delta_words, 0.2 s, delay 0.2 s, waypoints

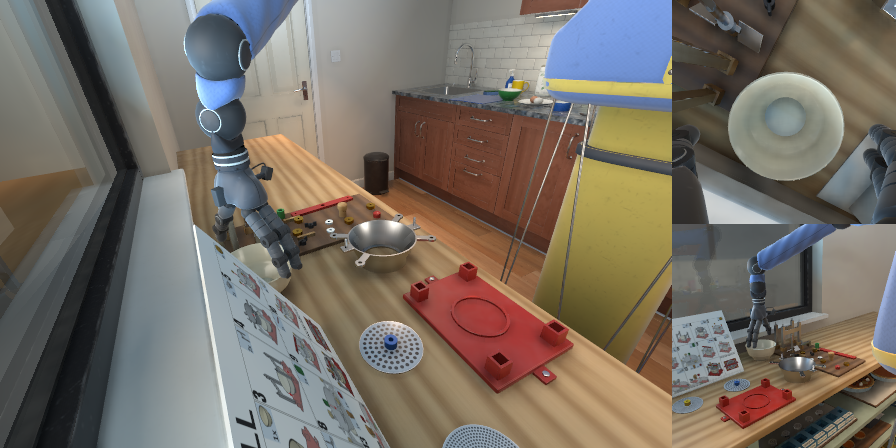R -190 353 535, 0 100 0, 80 0 -60, 152, tips 0 -106 168, 15 104 169, -15 104 169. Base. Camera 455, -3 49 87, 100 6 0

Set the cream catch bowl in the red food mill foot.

R right 1 down 30 tipaway 0t500513508i500489507m500489507 B499500500
